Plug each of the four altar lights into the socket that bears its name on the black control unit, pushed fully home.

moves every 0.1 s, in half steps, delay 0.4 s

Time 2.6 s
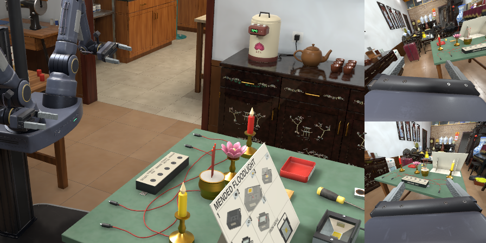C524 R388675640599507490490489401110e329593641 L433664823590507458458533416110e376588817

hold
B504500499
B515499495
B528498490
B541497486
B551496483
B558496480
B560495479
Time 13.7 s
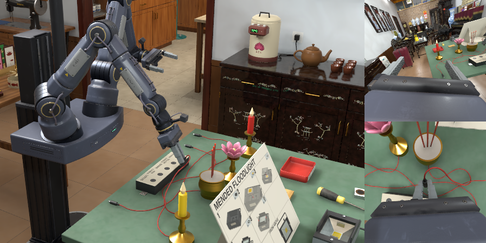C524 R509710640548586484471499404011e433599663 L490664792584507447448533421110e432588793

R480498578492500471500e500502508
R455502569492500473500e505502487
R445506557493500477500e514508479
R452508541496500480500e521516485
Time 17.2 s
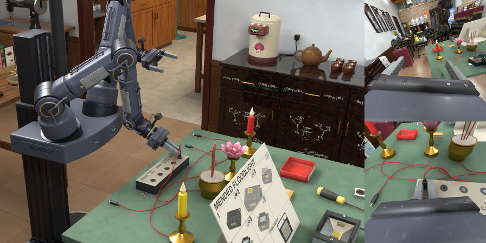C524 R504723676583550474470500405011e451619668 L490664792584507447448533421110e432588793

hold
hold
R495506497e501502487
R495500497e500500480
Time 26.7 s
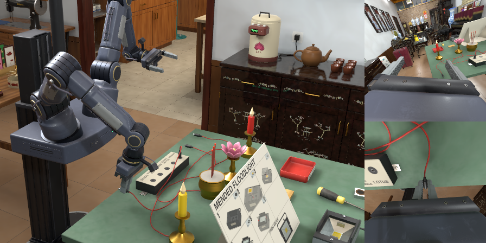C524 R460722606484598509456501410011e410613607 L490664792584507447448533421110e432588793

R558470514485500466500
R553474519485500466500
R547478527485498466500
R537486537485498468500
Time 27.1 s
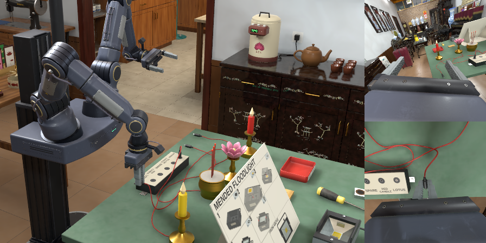C524 R473716609509600497458501409011e408607611 L490664792584507447448533421110e432588793

R530490547485500470500
R524494544489500476500
R516494537492500481500
R509498531492500483500
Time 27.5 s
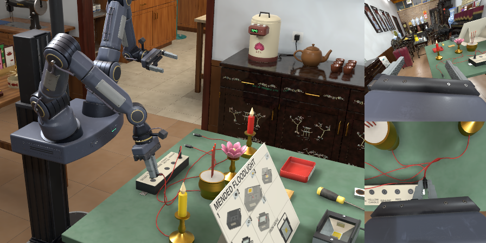C524 R485711614534593486459501409011e410601620 L490664792584507447448533421110e432588793

R508498529492500483500
R506498538490500480500
R505498550488500472500
R496498556487498466500
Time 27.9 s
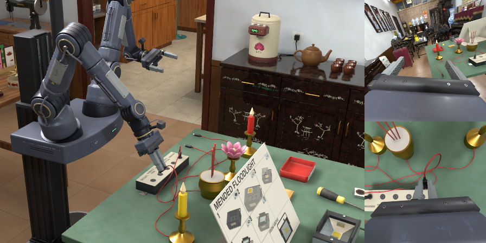C524 R490710623548585479460501408011e417596632 L490664792584507447448533421110e432588793

R483500553487498466500
R477506546488498472500
R478510531491498479500
R483510516496500489500
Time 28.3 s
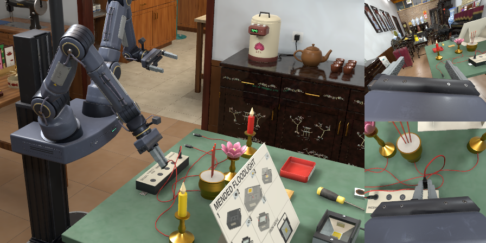C524 R491710632562573473460500408011e420602626 L490664792584507447448533421110e432588793

R489510506497500495500
hold
hold
hold
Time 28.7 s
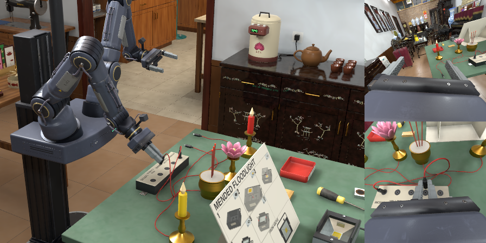C524 R487712640574560469462500408011e427608625 L490664792584507447448533421110e432588793

hold
hold
hold
hold
R498500500499500494500
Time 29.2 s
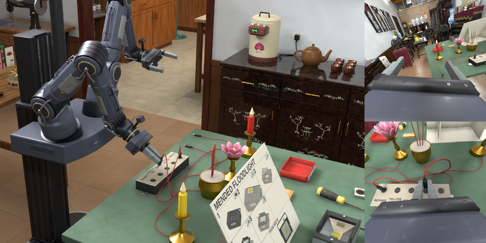C524 R486713641575557468462499408011e430611624 L490664792584507447448533421110e432588793

R500500500496500489500
R500500498492500481500
R500498500491500475500
R498498500490500472500
R498498500490500472500
R498498500491500477500
R498498500495500485500e519540492
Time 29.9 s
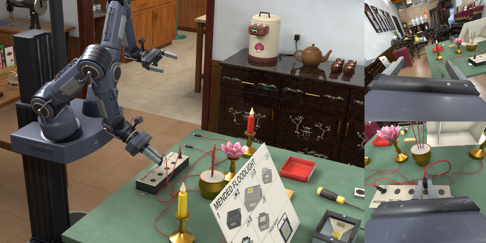C524 R487713641581548466462500408011e436618623 L490664792584507447448533421110e432588793

hold
hold
hold
hold
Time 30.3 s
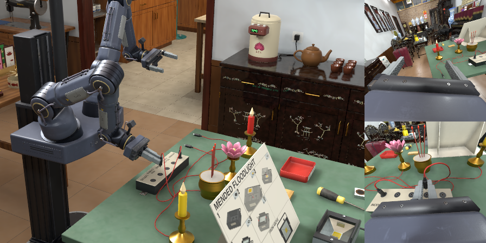C524 R487713641588532464462500408011e443627623 L490664792584507447448533421110e432588793

hold
R498508498500500498500
R498520498
R498528500498500498500
R496532501e514548491
R496528501500500498500e506548480
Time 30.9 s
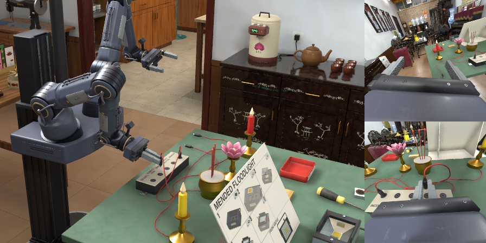C524 R487713641589529464462501408011e444631622 L490664792584507447448533421110e432588793

R498524500e502540481
R498520500
R498522500
R498522500
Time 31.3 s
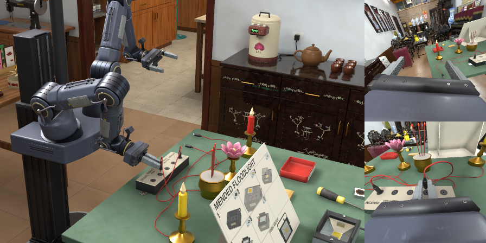C524 R487720641589527463462500408011e447641620 L490664792584507447448533421110e432588793

R498524498
hold
hold
hold
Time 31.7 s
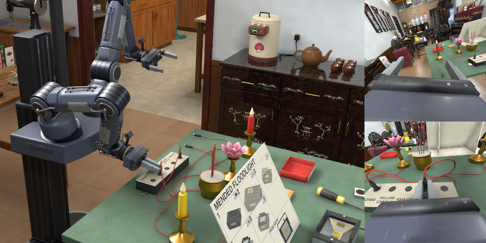C524 R487723641590525463462500408011e448646619 L490664792584507447448533421110e432588793

R500510500
R500504500
R500500500
R500498498
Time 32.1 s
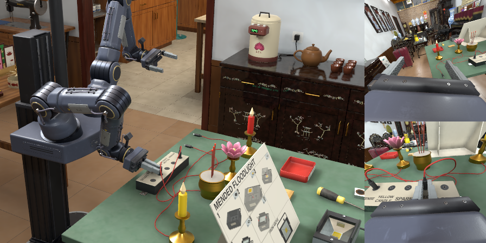C524 R486723641590524463462501408011e448647619 L490664792584507447448533421110e432588793

hold
hold
R498498500500500500517
hold
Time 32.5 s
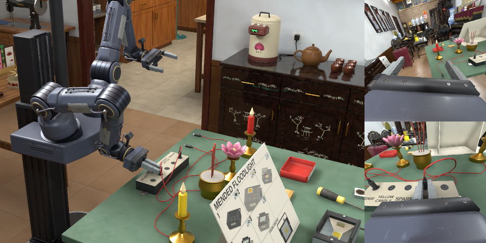C524 R487723641589526463462500408011e447645619 L490664792584507447448533421110e432588793

hold
hold
hold
hold
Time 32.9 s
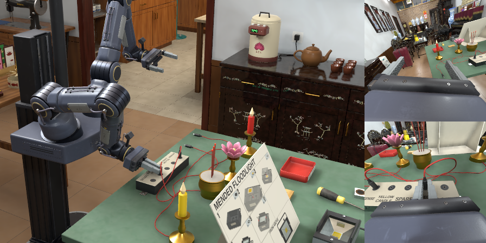C524 R487723641589527464462501408012e447645619 L490664792584507447448533421110e432588793

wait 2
R494498501500502500500 L502504489503498503495
R486494503502504502500 L506510478504498507481
R479486507505508503500 L512520459507496515500
R473476508505510505500 L518528443511496522466
R475460507506512507500 L525536427512494528500
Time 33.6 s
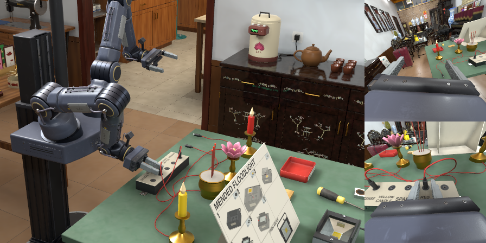C524 R486723642589527463461500408028e447645619 L490664791585508447448533421110e432588792

R480446502508514507500 L526542423515492532476
R481440488508514507500e461426492 L526544419515492534500
R481444467508514509500 L524542419515494534480
R474456444508516509500 L522542424517494533500
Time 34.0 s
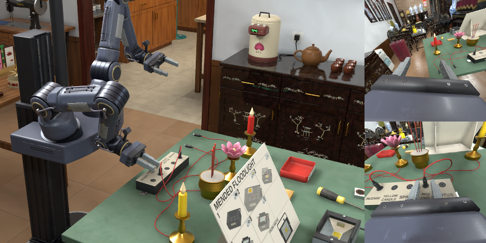C524 R482718643585532458455502411028e446640618 L495670780584524451446530422072e428584783

R465472424508516509500 L520540430517492531492
R460482410508516509500 L516538441515492534500
R457488405508516507500 L514536452515492534500
R458490411508516507500 L511530465515492530500
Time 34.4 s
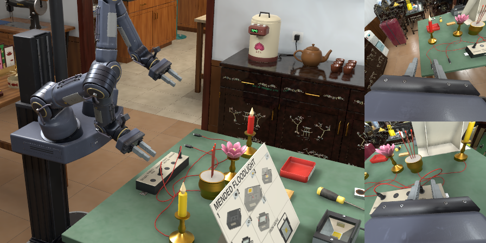C524 R477706636577540451445505417028e433624614 L501680762577550460442525422038e421582776

R461490414508514509500 L506528470513494530500
R462490416508514507500 L500530473513496530500
R458488409508516507500e416454518 L507530474515494530500e566532560
R455488405508516509500 L511528475516492529500e591546581
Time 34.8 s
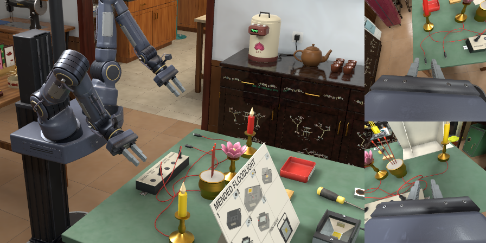C524 R470704619570546445436506423028e417614609 L505688752566569470442521422032e422583780

R455488403508516509500 L516524478517488531500
R455490403508516509500 L510528471515492534500
R454488401508516509500 L504528472515494534500
R455488405508516509500 L503528475515494532500
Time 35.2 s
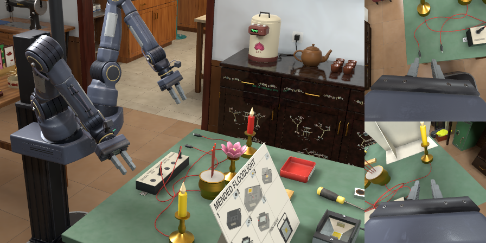C524 R460701596559554440426506433028e393601612 L506695745547586482441515421032e437589793

R455488405510516508500 L503528475517492531500
R455488405508516509500 L505526474517492531500
R455488403508518509500 L504526472515492534500
R455490405508516509500 L504526472515494534500
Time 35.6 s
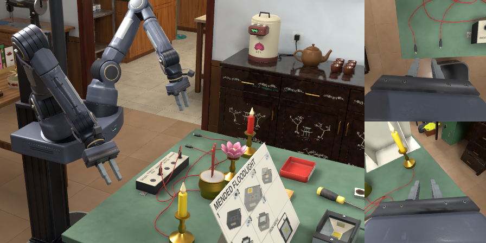C524 R452700577549561438419505441028e384597616 L508700740527596493442510419032e455600800

R455490405508516509500 L504526472515494532500
R460490421508514509500 L503520477514494528500
R475492450505510505500 L503514483510496520500
R483494467503506503500 L502510489507496515500
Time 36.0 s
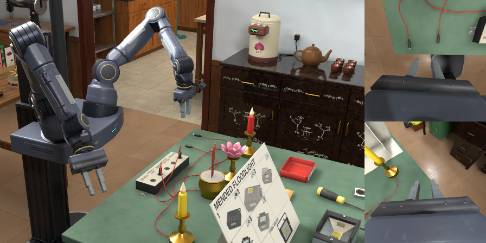C524 R442697556537568437412503452028e381595619 L510706734503600505445506417032e474612795

R482498473503506503500 L502510489505496513500
R485494470500506502500 L503512487507496515500
R487492470500504502500e510506492 L504516481511496522500
R487494476502504502500e480508482 L505518474512494528500
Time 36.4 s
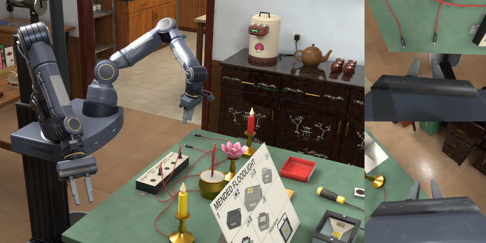C524 R435696540528573438408501460028e389595620 L511711729482597515448503415032e488623784

Re476508485 L505522474515494530500
L503522475514494528500
L502522481510496520500
R498498502 L502520489507496513500
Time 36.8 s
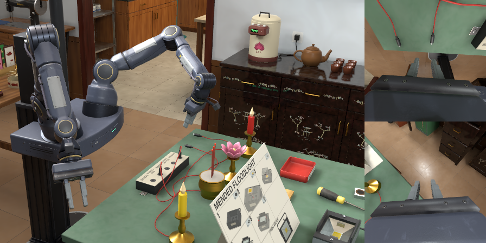C524 R433695535525574437407500463028e393595620 L512714725469593520450501414032e493629778

L499516496504498507500
L500510500
hold
hold
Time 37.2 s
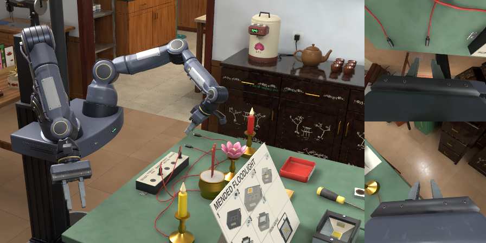C524 R432695534525574438407500464028e390596618 L513719720450583526454501411032e500643765

hold
hold
hold
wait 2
L497498503
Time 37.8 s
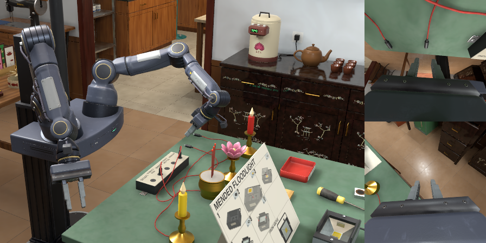C524 R432695534524574438407500464028e390596618 L513721720449582527454500411032e500644764

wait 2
L498500502
L498508502
L498516502
L500530502
L500542502498502500500
L500546500
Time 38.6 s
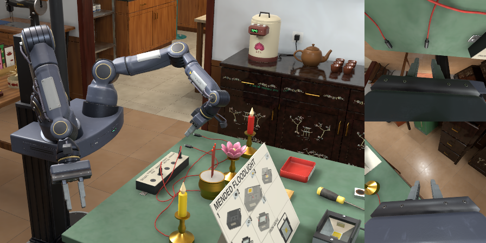C524 R432695534524574438407500464028e390596618 L513722720449582527454500411032e500645764

L500542500
L500534500
L498524502
L498516502
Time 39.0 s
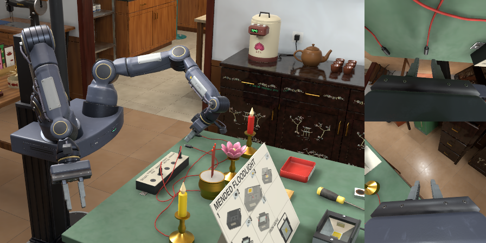C524 R432695534524574438407500464028e390596618 L513730720449582527453500412032e501650763

L498508502
hold
hold
hold
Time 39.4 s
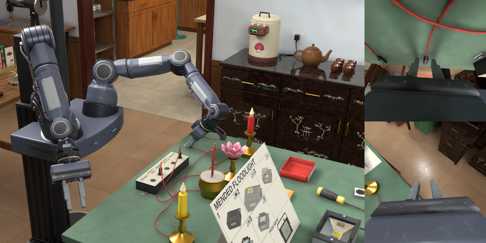C524 R432695534524574438407500464028e390596618 L513736720449582527453500412032e502653762

L500502500500500500468
hold
hold
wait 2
L497500503
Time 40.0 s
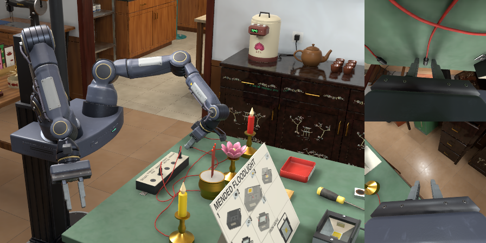C524 R432695534525574438407500464028e390596618 L513736720449582527453500412032e502654762

hold
hold
L496494501497500497500
L496484501494500493500
L499468496491502486500
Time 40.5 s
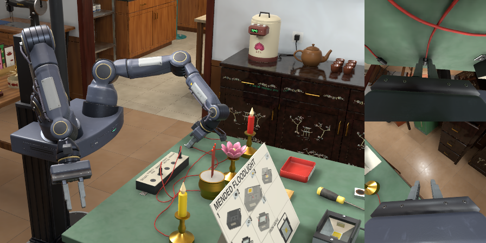C524 R432695534524574438407500464028e390596618 L514736720449582527453500412011e502654761

L500456490485502479500e489454535
L503450477482502473500
L505450464481502469500
L508450451479502470500
L511452445479504470500
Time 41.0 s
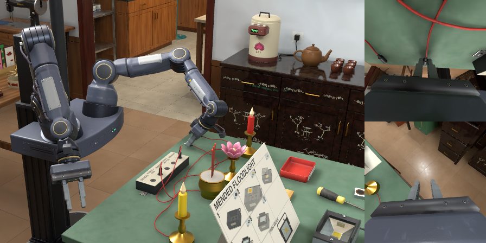C524 R432695534524574438407500464028e390596618 L513733719454586524452499412011e501649765

L512454440479504470500
L512454440479502470500
L512452440479502470500
L512450440479504470500
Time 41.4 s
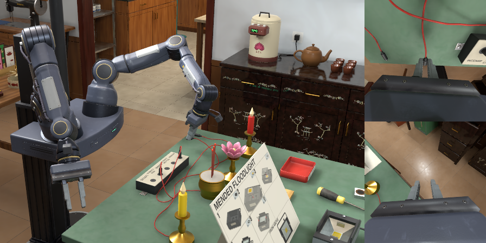C524 R432695534524574438407500464028e390596618 L515721710478597510450497413011e496635771

L510450441479504470500
L506454441479502470500
L497464439479502468500e487474486
L487474439481502467500e488478480
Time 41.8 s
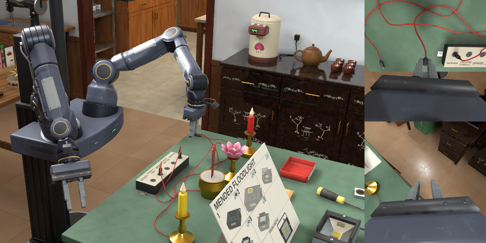C524 R432695534524574438407500464028e390596618 L518711696501600495447496415011e493626770

L474482436481504467500
L466490438481504469500
L459496441479504470500
L454502446479504470500
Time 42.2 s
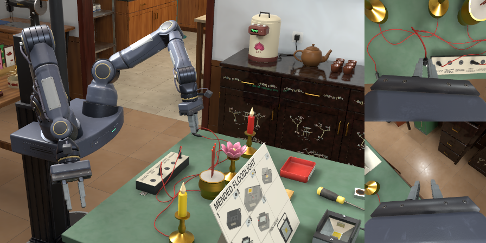C524 R432695534524574438407500464028e390596618 L518702683524595480445496417011e490620767

L451510461479502470500e503504454
L452520476479502470500e516524458
L457532489480502472500
L463538498482502473500
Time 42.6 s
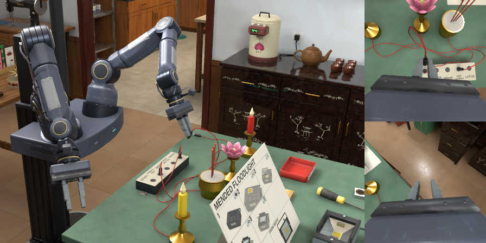C524 R432695534524574438407500464028e389596618 L511701669544583466441498419011e487615757

L476536501485502479500
L486532503491502486500
L495524505494502493500
L498512502
